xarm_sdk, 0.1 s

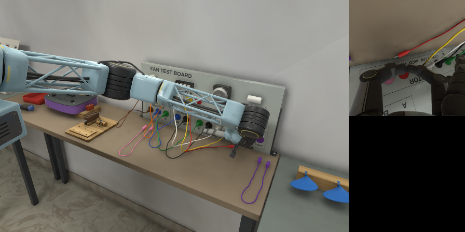R 743 -535 53, 69 22 -68, 2 94 33, 0, tips 0 -12 158, 30 120 161, 0 8 160, -30 118 163. Camera -171 -590 601, 84 29 -45, 34 -94 2
arm.set_servo_cartesian([743.0, -535.1, 52.5, 154.2, 40.6, 161.2])
arm.set_gripper_position(0)
arm.move_thumb(0.0, -12.2, 158.1)
arm.move_index(30.3, 120.3, 160.6)
arm.move_middle(0.0, 7.6, 160.2)
arm.move_ring(-30.3, 117.8, 163.0)

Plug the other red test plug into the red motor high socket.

arm.set_servo_cartesian([746.3, -535.1, 53.3, 154.2, 40.6, 161.2])
arm.move_thumb(0.0, -10.8, 156.6)
arm.move_index(30.3, 112.3, 166.6)
arm.move_middle(0.0, 3.9, 158.3)
arm.move_ring(-30.3, 116.8, 163.0)
